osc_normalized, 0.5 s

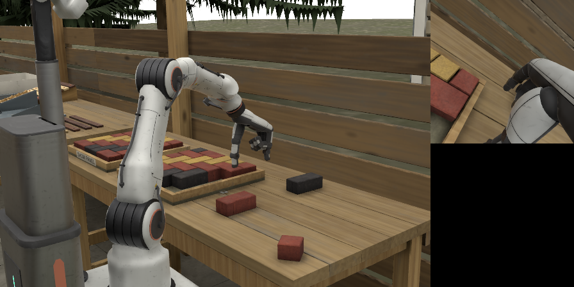R 670 305 110, -1 -1 -100, 100 -1 -1, 83, tips 22 -5 176, 21 137 178, 9 61 105, -14 57 93, -31 55 85. Base. Camera -478 -1096 630, 56 79 -25, 81 -59 -3

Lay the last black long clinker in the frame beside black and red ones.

[0.537, -0.507, -0.027, 0.006, 0.005, -0.016, -0.22, 0.000, 0.000, 0.000, 0.000, 0.000, 0.000, 0.000, 0.000, 0.000, 0.000, 0.000, 0.000, 0.000, 0.000, 0.000, 0.000, 0.000, 0.000]
